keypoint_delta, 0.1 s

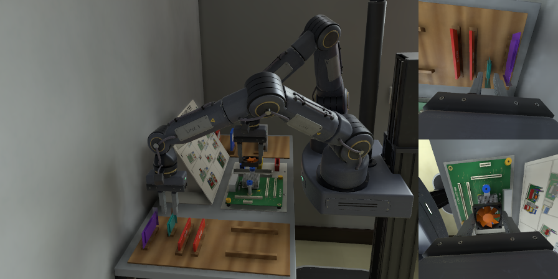R 118 557 1278, 0 100 0, -98 0 18, 59. L -149 596 1021, 0 100 1, -98 0 19, 24. Base. Camera 679, -2 35 94, 100 5 0

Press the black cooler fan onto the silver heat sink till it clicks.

R499522500491499502510499499 L500500500500500500500500500
